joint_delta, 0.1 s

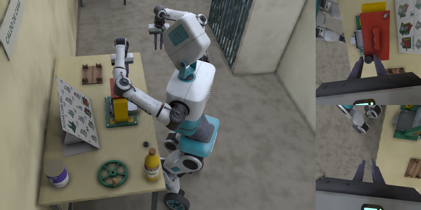R joints 139 65 -106 107 -61 111 -75, 360 -330 1085, 0 0 -100, 87 50 0, 24. L joints 108 1 -86 66 -75 101 -170, 479 -36 1019, 0 0 -100, 83 55 0, 39. Torso joints 293. Base. Camera -179 1175 2251, 22 -64 -73, -93 -36 4

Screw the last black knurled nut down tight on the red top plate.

L503498502496501503498500 B500500500
